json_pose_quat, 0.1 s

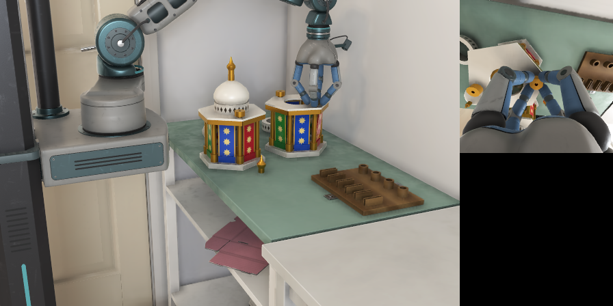R 606 86 914, -1 0 -100, -60 -80 0, 19, tips 0 -18 156, 19 0 157, 0 20 157, -20 0 157. Base. Camera -173 -1286 1304, 34 88 -33, 93 -37 -1
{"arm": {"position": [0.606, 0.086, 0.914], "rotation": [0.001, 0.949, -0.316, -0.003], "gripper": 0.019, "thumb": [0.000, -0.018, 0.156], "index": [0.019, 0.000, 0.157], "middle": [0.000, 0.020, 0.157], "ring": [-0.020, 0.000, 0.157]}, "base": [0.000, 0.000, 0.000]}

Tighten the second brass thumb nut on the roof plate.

{"arm": {"position": [0.606, 0.085, 0.915], "rotation": [0.000, 0.867, -0.499, 0.002], "gripper": 0.005, "thumb": [0.000, -0.002, 0.148], "index": [-0.004, 0.001, 0.143], "middle": [0.001, -0.005, 0.142], "ring": [0.005, 0.001, 0.143]}}
